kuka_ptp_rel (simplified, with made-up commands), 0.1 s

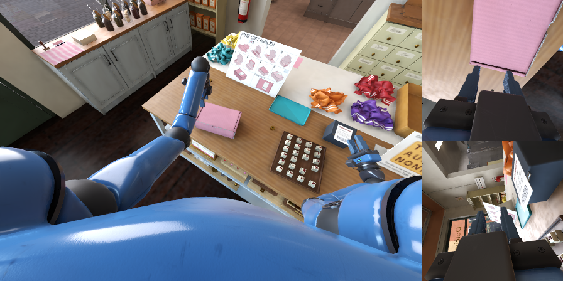R joints 69 22 69 90 -69 1, 477 -670 146, 100 0 0, 0 0 -100, 30. L joints -13 44 72 -1 -111 -93, 671 86 157, 11 -1 -99, -96 26 -11, 47. Torso joints 598. Base. Camera 96 5 746, 48 3 -88, 7 -100 0

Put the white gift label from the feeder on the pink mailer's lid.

R: PTP_REL {A1 0.20, A2 0.34, A3 -3.46, A4 1.18, A5 -0.21, A6 -3.32}
